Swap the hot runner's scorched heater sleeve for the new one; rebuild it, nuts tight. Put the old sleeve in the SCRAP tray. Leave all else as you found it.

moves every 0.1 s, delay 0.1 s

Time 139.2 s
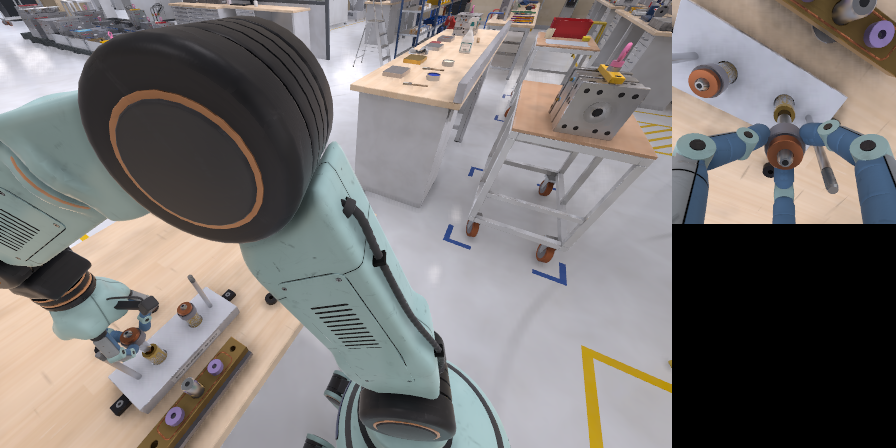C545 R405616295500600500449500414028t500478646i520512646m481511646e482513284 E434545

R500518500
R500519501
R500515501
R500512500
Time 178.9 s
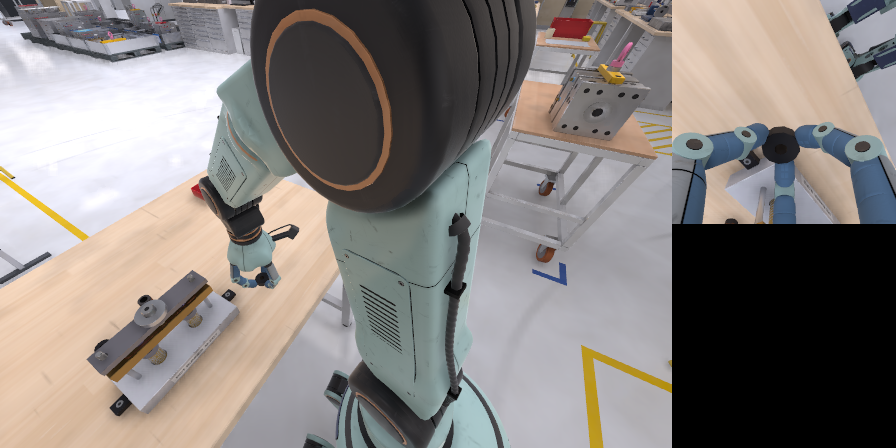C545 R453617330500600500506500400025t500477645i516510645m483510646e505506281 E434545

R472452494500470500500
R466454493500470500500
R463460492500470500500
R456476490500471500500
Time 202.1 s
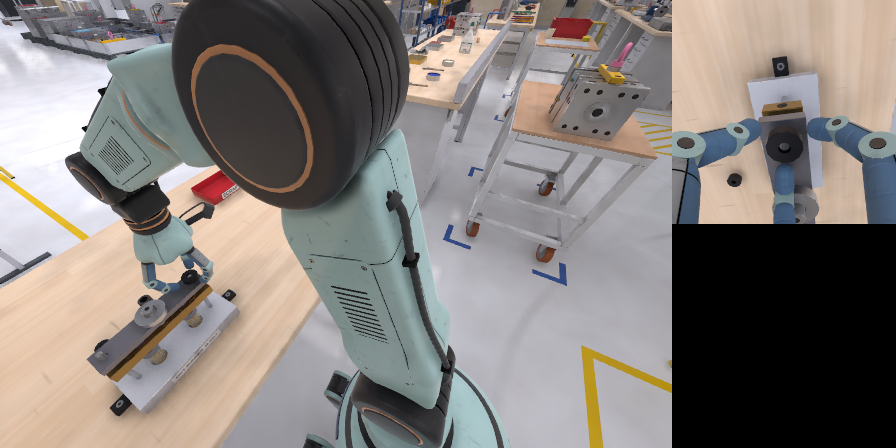C545 R422609324500600500555500416045t500470647i527515647m474516646e492510288 E434545

R500500500500468500500
R500500500500489500500
hold
hold
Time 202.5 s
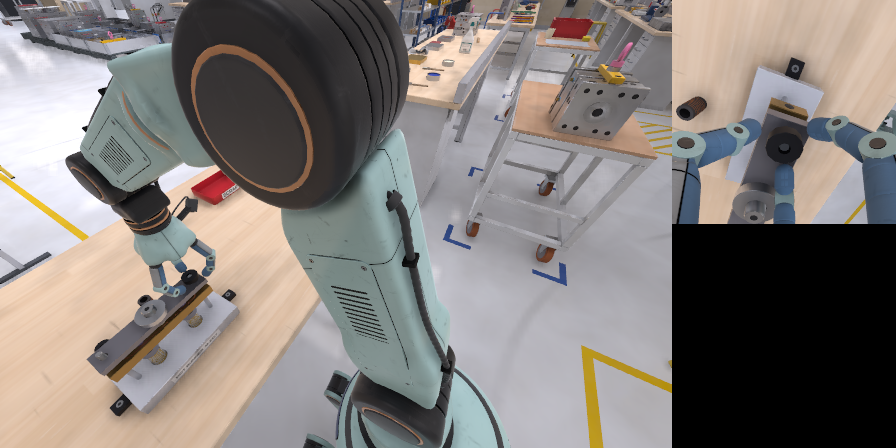C545 R422609324500600500576500435045t500470647i527515647m474516646e492510288 E434545

R500500500500504500500t500506500i494497500m504497500
R500500500500508500500t500504499i495497498m504497499
R500500500500514500500t500516494i479488490m520488491
R500500500500520500500t500504500i496498500m504498500
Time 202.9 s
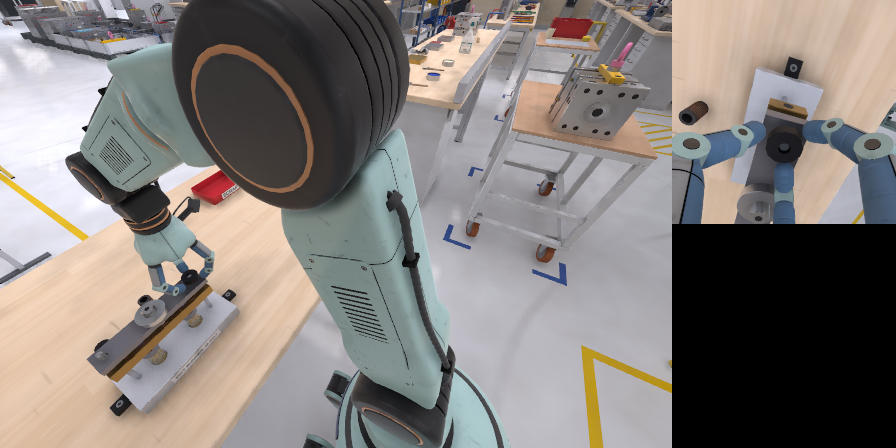C545 R422609324500600500571500429035t500474646i522512646m478513646e492510288 E434545

R500500500500528500500i504502502m497502502
R500500500500536500500t500509497i486493494m512492495
R500501500500546500500t500524486i469482478m530482478
R500500500500555500500t500534476i460477463m540476462
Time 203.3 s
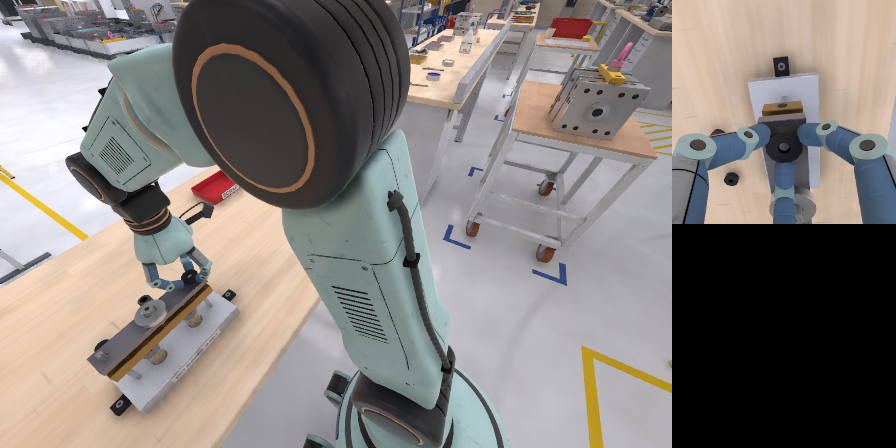C545 R422609324500600500522500402024t500480645i518510645m483510645e492510288 E434545

R500500501499560500500t500529481i464480470m536479470
R501499500499560500500t500531478i461478465m538479466
R501499500500560500500t500531479
R501499499500561500500
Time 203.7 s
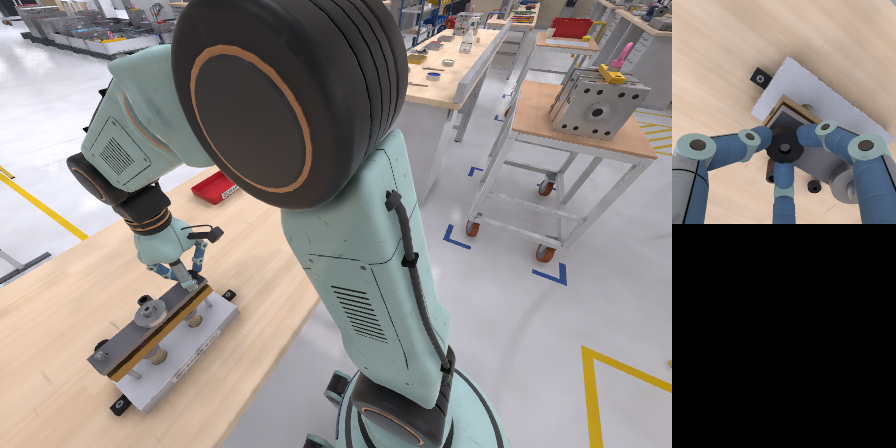C545 R422609324500600500438500422023t500481644i518510644m484510644e492510288 E434545

R500499499499560500500
R500499499499559500500
R500499499500559500500
R500499499500560500500
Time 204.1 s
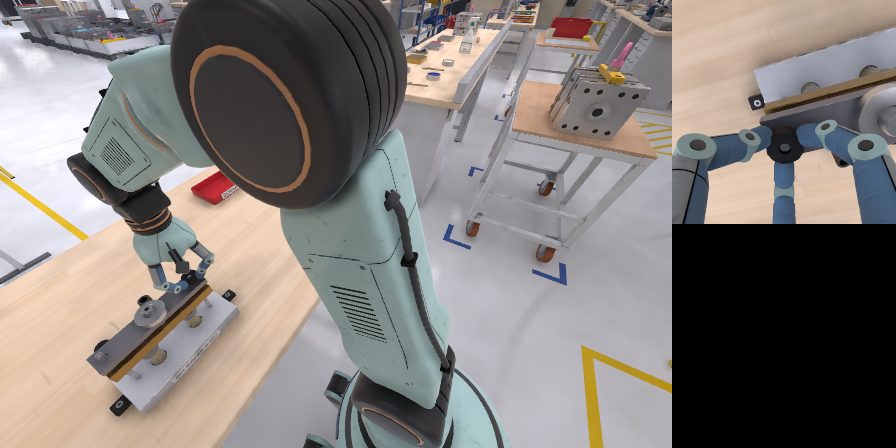C545 R422609324500600500400500499023t500481644i518510644m484510644e492510288 E434545

R500499499500560500500
R499499499500559500500
R499499499500560500500
R499499499500560501500
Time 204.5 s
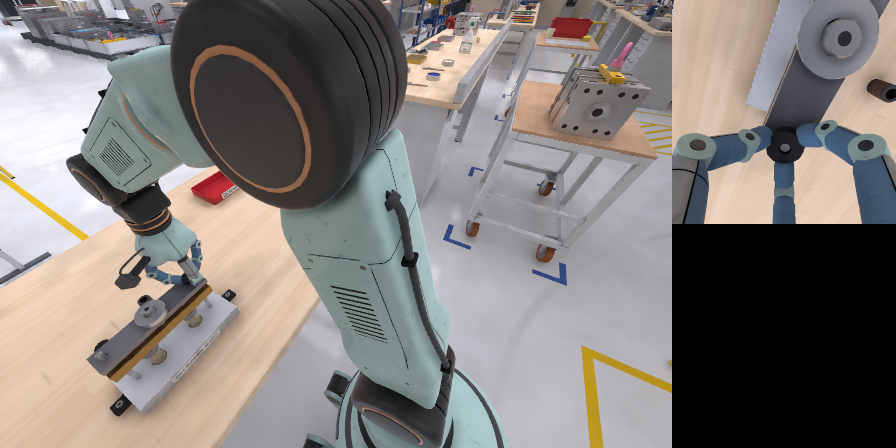C545 R422609324501600500437500577023t500481644i518510644m484510644e492510288 E434545

R499499500500560501500
R499499500499560500500
R498499500499559500500
R498499500500561500500
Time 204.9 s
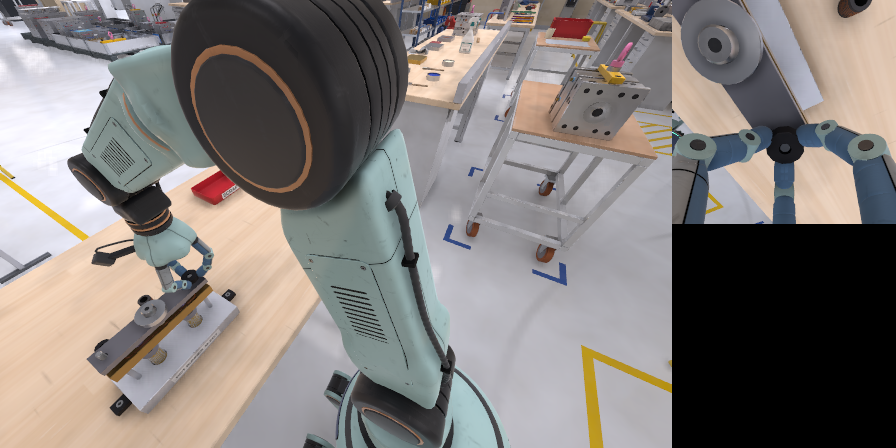C545 R422609324500600500509500600023t500481644i518510644m484510644e492510288 E434545

R499499501500560500500
R499499501500560500500
R499499501500560500500
R499499501500561500500
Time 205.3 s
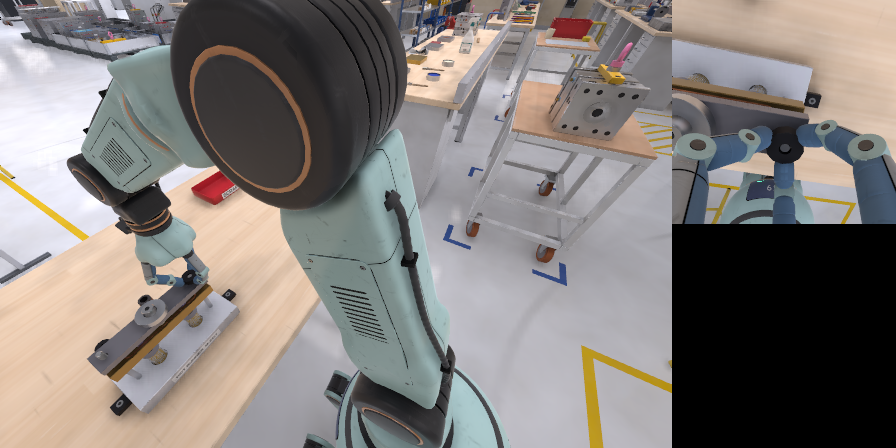C545 R422609323500600500589500545023t500481644i518510644m484510644e492510288 E434545

R499499501500558500500
R500499501500551500500
R500499501500531500500
R500499501500511500500
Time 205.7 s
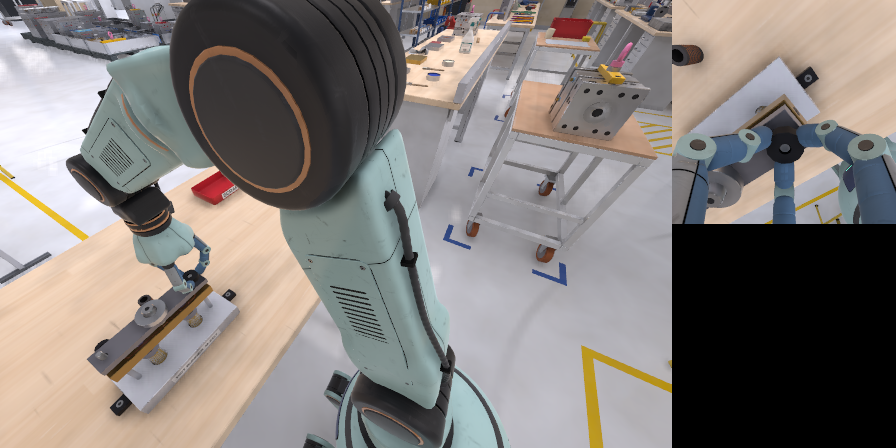C545 R422609323500600500597500477023t500481644i518510644m484510644e492510288 E434545

hold
hold
R500499501500495501500t500524486i468481475m531483477
R500499501500491501500t500509496i488493494m512494494
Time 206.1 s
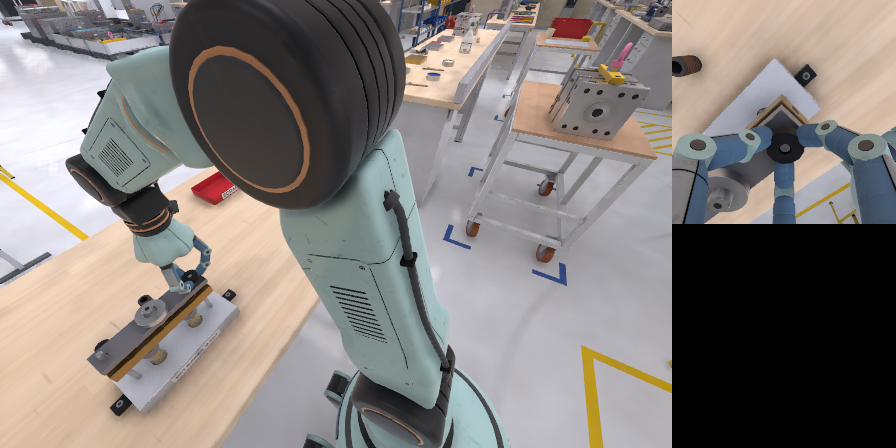C545 R422609323500600500597500477023t500481644i518510644m483510644e492510288 E434545

R500499501500486500500t500499500i501500500m500501500
R500499501500480500500t500497500i503501500m498501500
R500500501500471500500t500496500i504502500m497502500
R500500501501463500500i503501500
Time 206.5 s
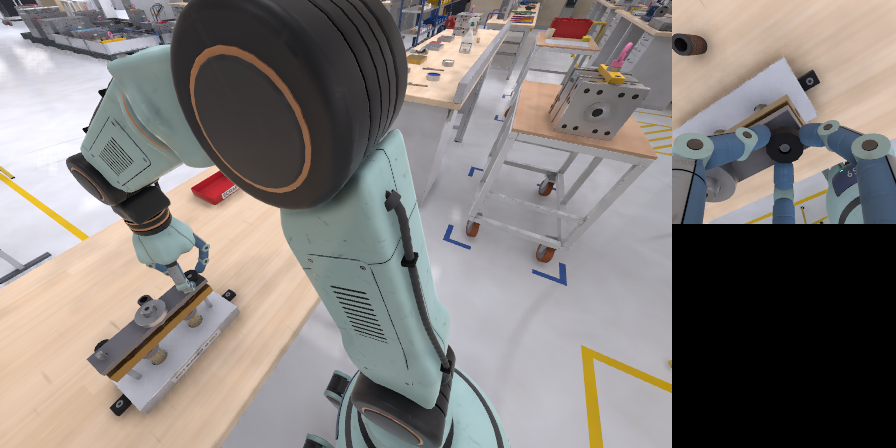C545 R422609324500600500600500507030t500477644i521512645m480511645e492510288 E434545

R500500500501453500500
R500500499500446500500t500498500i502501500m498501500
R500500500500442500500t500496501i503502501m497502501
R500500501500441500500t500496501m496502501
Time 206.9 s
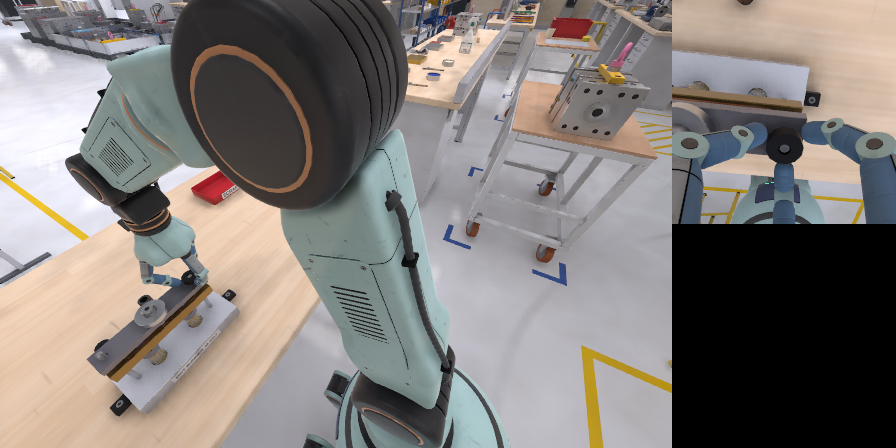C545 R422609324500600500575500566035t500475645i523513645m478513645e492510288 E434545

R500500500500439500500t500496501i503502501m496502501
R500500500500440500500t500497501i502501501
R500500500500441500500m498501501
R500500500500441500500
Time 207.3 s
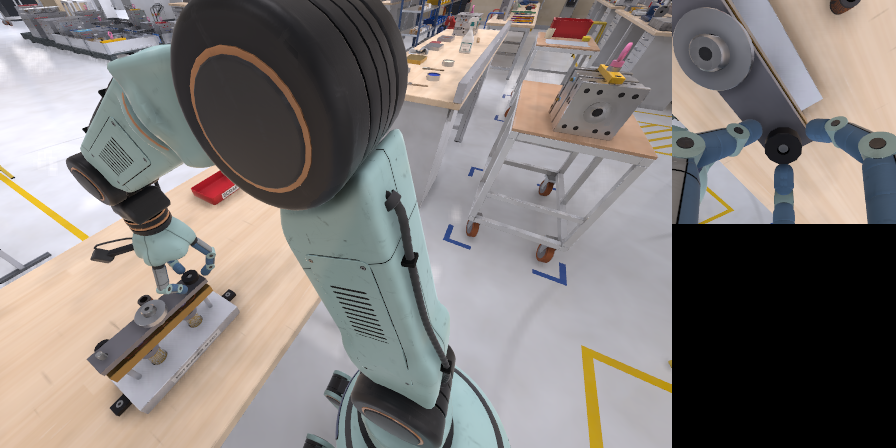C545 R422609324500600500495500600043t500470646i526515646m474515646e492510288 E434545

R500500500501439500500
R500500500501439500500
R500500500500440500500
R500500500500441500500
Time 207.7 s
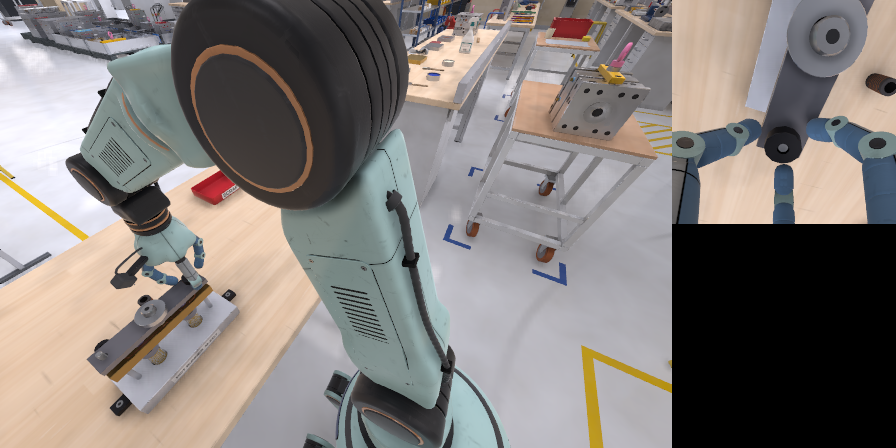C545 R422609324500600500412500548045t500470646i526515646m473515647e492510288 E434545

R500500500500441500500
R500500500500440500500
R500500500501440500500
R500500500501441500500
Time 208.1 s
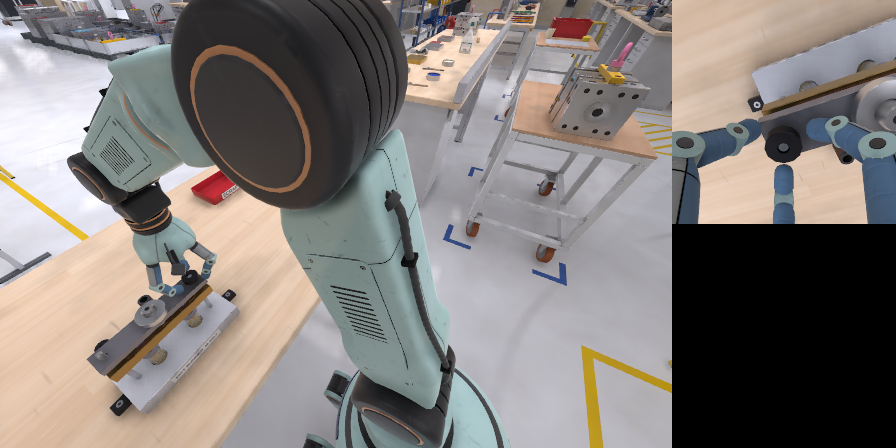C545 R422609324500600500407500463045t500470646i526515646m473515647e492510288 E434545

R500500500501440500500
R500500500500441500500
R500500500500440500500
R500500500501441500500
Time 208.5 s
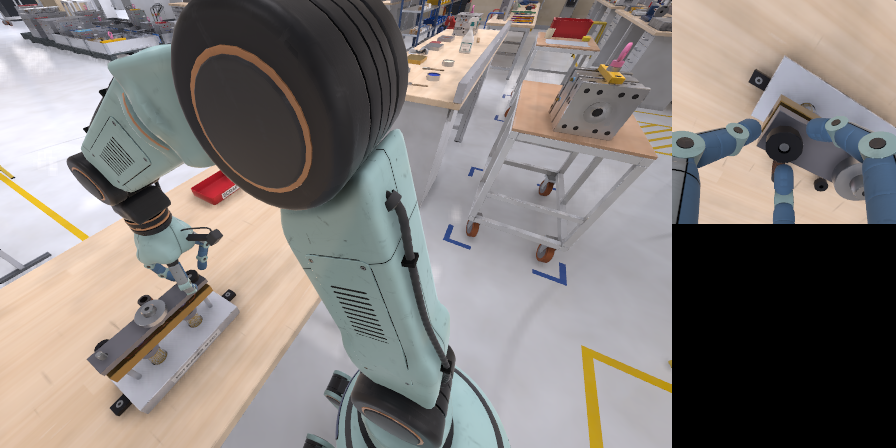C545 R422609324500600500471500404045t500470646i526515646m473515647e492510288 E434545

R500500500501440500500
R501500500500441500500
R500500500500443500500
R500500500501449500500
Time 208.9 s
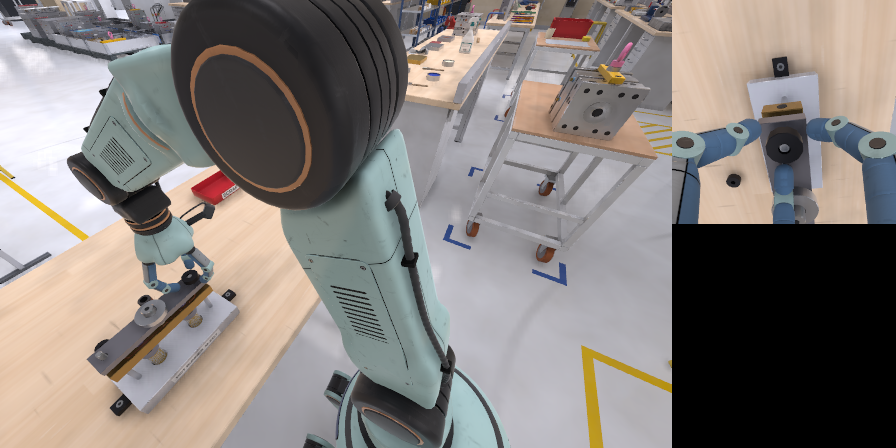C545 R422609324500600500555500417045t500470646i526515646m473515647e492510288 E434545

R500500500501468500500
R500500500500488500500
R500500500
hold
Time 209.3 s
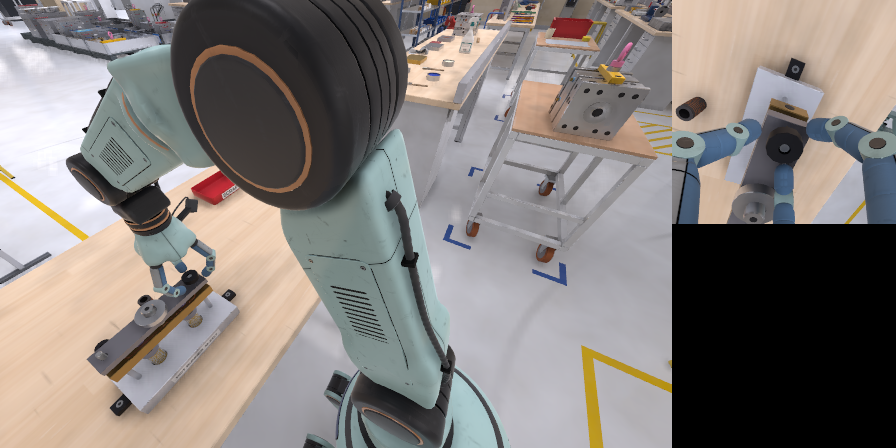C545 R422609324500600500577500436045t500470646i526515646m473515647e492510288 E434545

R500500500500501500500t500505500i495497500m505497500
R500500500500504500500t500503500i496498499m505497499
R500500500500508500500t500516495i480489491m520488491
R500500500500514500500t500504500i496498500m504498500
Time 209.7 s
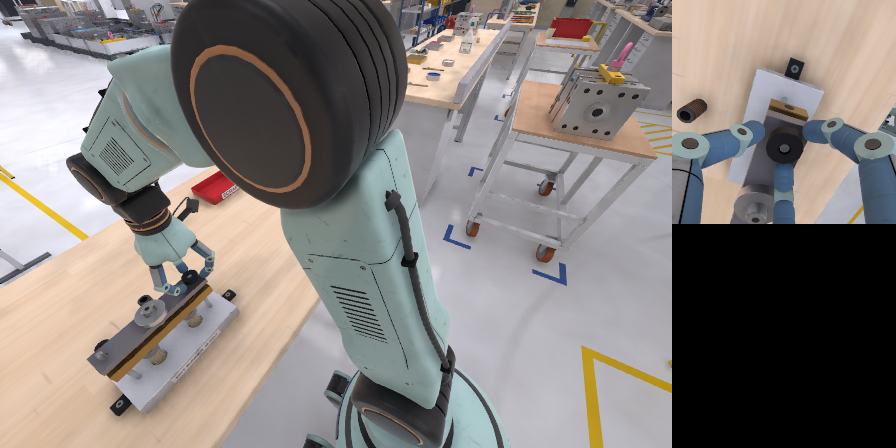C545 R422609324500600500574500433035t500474646i522513646m478513646e492510288 E434545

R500500500500520500500t500502501i504502502m497502502
R500500500500528500500t500507497i488494495m512493495
R500500500500536500500t500522488i471484481m529483480
R500500500500546500500t500526484i467481475m533481474
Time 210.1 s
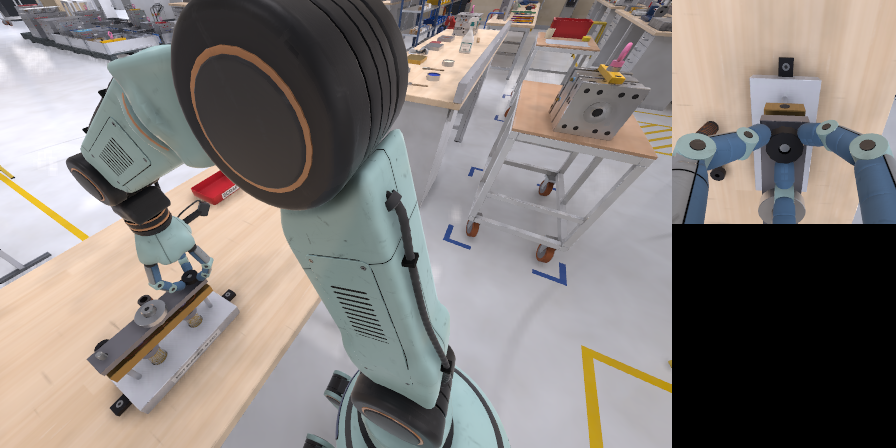C545 R422609324500600500539500408024t500480645i518510645m483510645e492510288 E434545

R500499500500555500500t500523487i470484479m529483479
R501499500499560500500t500524486i468483477m530483478
R501499500499560500500t500527483i465481472m533481473
R501499500500560500500t500530480i462479467m537480468
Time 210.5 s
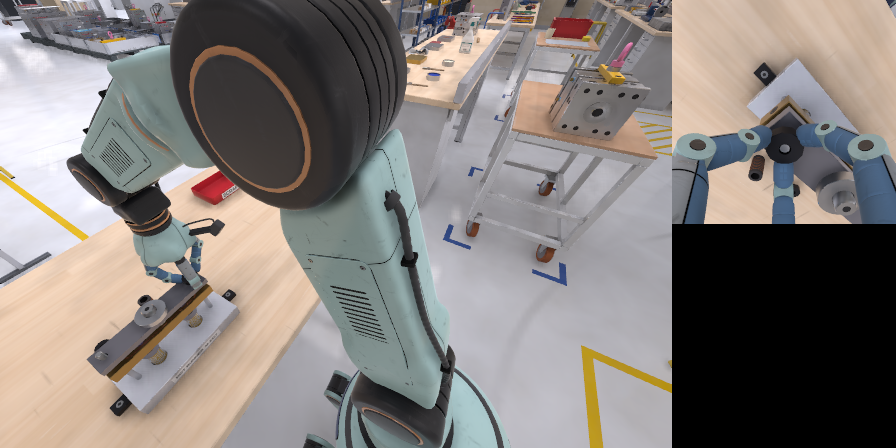C545 R422609324500600500456500410023t500481644i518510645m483509644e492510288 E434545

R500498499500559500500t500532478i461478464m538479465
R500498499500559500500t500531479i461477464
R500498499500559500500
R500498499500561500500
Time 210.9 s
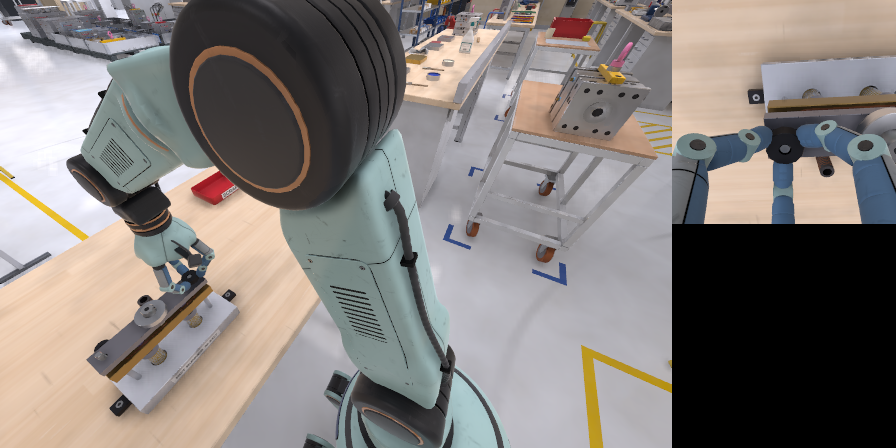C545 R422609324500600500406501467023t500481644i518510644m483509644e492510288 E434545

R500498499500559501500
R500498499500560501500
R499498499499559500500
R499498500499560500500
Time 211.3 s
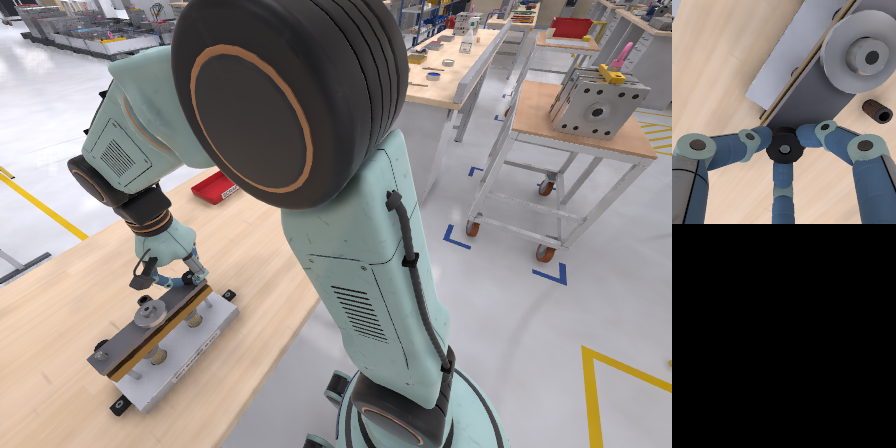C545 R422609324500600500421500561023t500481644i518510644m483509644e492510288 E434545

R499498500500561500500m539480466
R499498500500561500500
R499498500500559500500
R499498500500560500500
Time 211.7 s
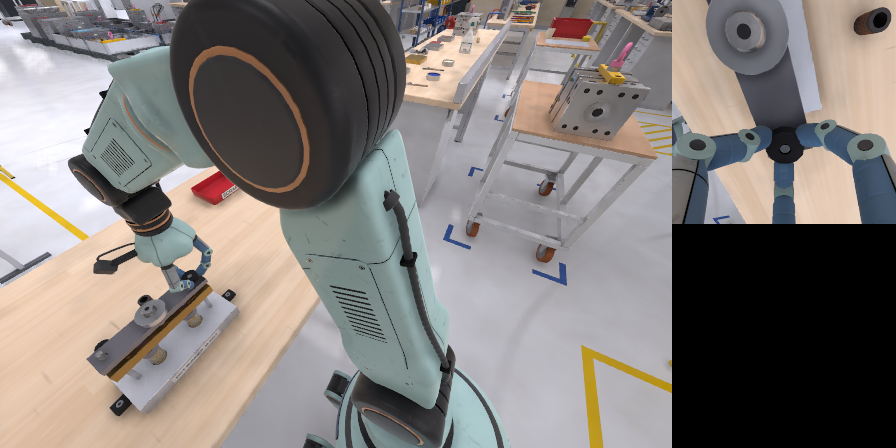C545 R422610324501600500498500600023t500481644i518509644m484509644e492510288 E434545

R498498500500561501500
R499498501500560501500
R499498501500559500500
R499498501500560500500
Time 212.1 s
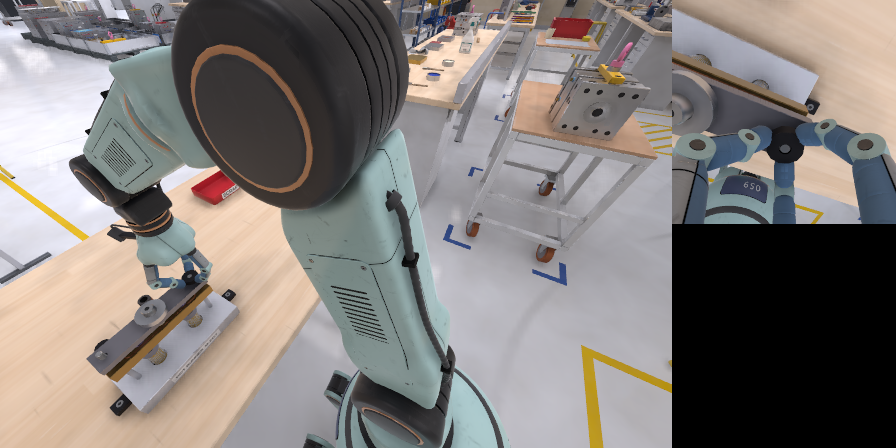C545 R422610323500600500577500564023t500481644i519509644m484510644e492510288 E434545

R499498501500560500500
R499497502500558500500
R500497502500551500500i460479463m537479467
R500498502500532500500
